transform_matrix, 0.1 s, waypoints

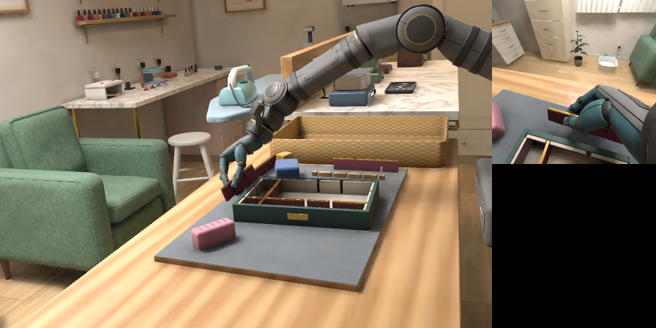R 660 129 64, -12 66 -74, 96 -12 -26, 0, tips 13 33 104, 18 45 106, 3 46 105. Base. Camera 253 1054 409, 36 -89 -29, -93 -35 -8
matrix: 0.264 0.957 -0.116 0.660 0.739 -0.123 0.662 0.129 0.620 -0.261 -0.740 0.064; gripper: 0.000; thumb: 0.013 0.033 0.104; index: 0.018 0.045 0.106; middle: 0.003 0.046 0.105
base: 0.000 0.000 0.000

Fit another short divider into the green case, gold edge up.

matrix: 0.258 0.959 -0.117 0.659 0.738 -0.117 0.665 0.128 0.624 -0.258 -0.738 0.084; thumb: 0.014 0.043 0.101; index: 0.017 0.039 0.103; middle: 0.004 0.042 0.103
